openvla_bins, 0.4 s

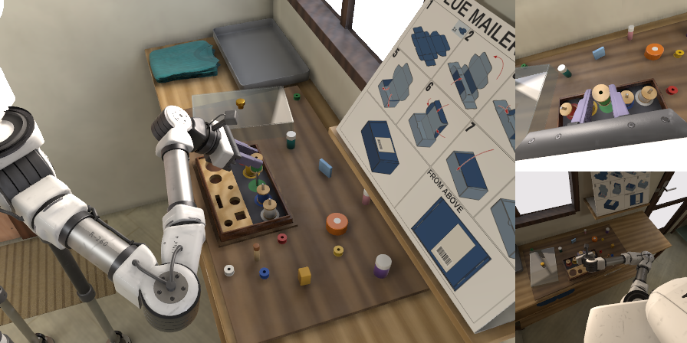R -8 -32 1097, 75 27 60, 30 67 -68, 29. Base. Camera 877, -3 -70 -71

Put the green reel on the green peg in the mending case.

128 142 142 127 128 128 55 128 128 128
